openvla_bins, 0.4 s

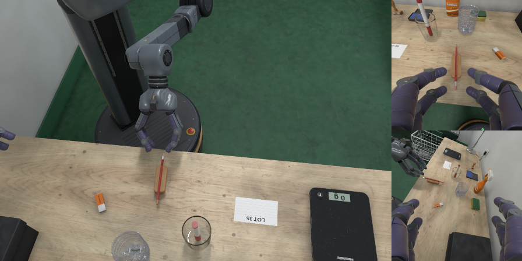R -477 80 757, 77 51 39, -2 63 -78, 151, tips 22 -87 176, 22 87 176, -22 87 176, -22 -87 176. L -112 45 1030, 0 97 23, -100 -2 9, 41, tips 22 30 176, 22 -30 176, -22 -30 176, -22 31 176. Camera 981, -7 -54 -84

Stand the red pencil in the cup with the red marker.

128 128 128 128 128 128 255 128 128 128 128 128 128 128 128 128 128 128 128 129 145 136 128 128 128 48 128 122 128 128 134 128 128 134 128 128 122 128
